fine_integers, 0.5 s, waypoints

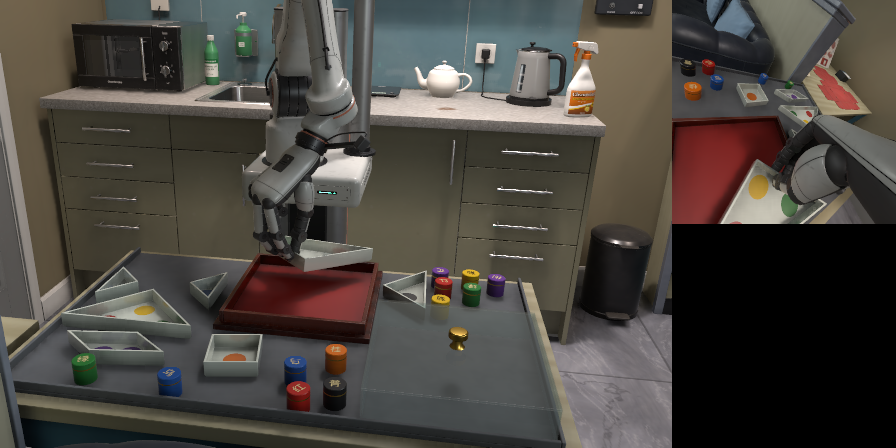R 528 89 879, -6 7 -100, 68 -73 -9, 0, tips 22 56 176, 33 75 178, 9 76 177, -14 60 79, -31 59 72. Base. Camera 1637 336 1363, -93 -13 -36, -15 99 2
52820,8861,87925,-28401,-11252,423,0,2153,5608,17641,3348,7508,17804,915,7578,17719,-1432,6009,7943,-3135,5942,7193,0,0,0

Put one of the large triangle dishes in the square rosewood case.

52702,8932,86282,-28310,-11176,443,0,2457,8497,16469,3057,6111,17213,783,6369,17131,-1463,6042,7925,-3077,5939,7175,1,30,-1
